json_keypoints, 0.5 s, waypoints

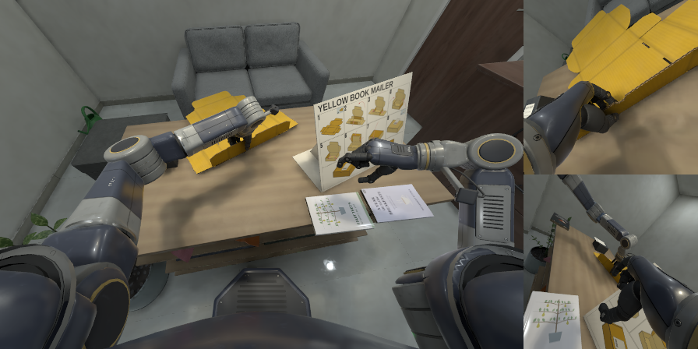R 381 -239 170, 15 45 -88, 28 84 47, 42, tips 15 8 117, 15 86 118, 6 44 75, -10 40 66, -22 39 60. L 609 67 36, -9 -7 -99, -82 -56 11, 0, tips 18 -41 123, 28 -53 124, 5 -54 123, -12 -53 122, -27 -54 109. Base. Head 0 54. Camera 106 -1 551, 58 0 -82, 0 -100 0
{"right": {"points": [363.4, -292.5, 276.4, 372.3, -264.9, 155.9, 389.4, -213.2, 184.9], "thumb": [15.2, 8.0, 117.3], "index": [14.8, 85.7, 117.9], "middle": [6.1, 43.7, 74.5], "ring": [-9.9, 40.1, 66.1], "little": [-21.7, 39.1, 60.0]}, "left": {"points": [619.7, 74.5, 154.8, 600.6, 60.9, 36.7, 617.0, 72.1, 34.4], "thumb": [18.3, -40.8, 122.8], "index": [27.9, -52.9, 124.3], "middle": [4.6, -53.6, 123.4], "ring": [-12.0, -52.9, 121.7], "little": [-27.5, -53.7, 109.4]}, "base": [0.0, 0.0, 0.000], "head": [0.000, 0.951]}

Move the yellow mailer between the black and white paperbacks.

{"right": {"points": [363.4, -292.5, 276.3, 372.4, -265.2, 155.7, 389.5, -213.0, 184.9], "thumb": [14.7, 7.7, 117.7], "middle": [6.1, 43.7, 74.8], "ring": [-10.0, 40.1, 66.0], "little": [-21.5, 39.1, 60.1]}, "left": {"points": [569.4, 66.6, 160.8, 546.9, 57.0, 42.9, 565.0, 65.2, 40.5], "thumb": [19.5, -71.0, 106.2], "index": [19.7, -35.1, 115.6], "middle": [4.8, -48.1, 120.7], "ring": [-11.4, -48.3, 119.4], "little": [-27.6, -53.7, 109.4]}}
